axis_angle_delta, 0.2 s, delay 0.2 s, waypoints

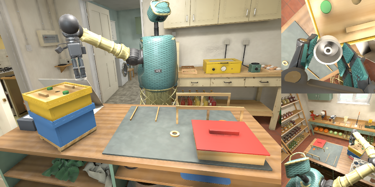R 769 -406 348, 0 1 -100, -88 -48 0, 56. Base. Camera 1518 -21 497, -94 -10 -34, -8 99 -7

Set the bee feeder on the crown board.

position: 2.1 -9.5 1.5; rotation: -0.45 -0.02 -0.89 0.9; gripper: 4.6
base: 0.0 0.0 0.0
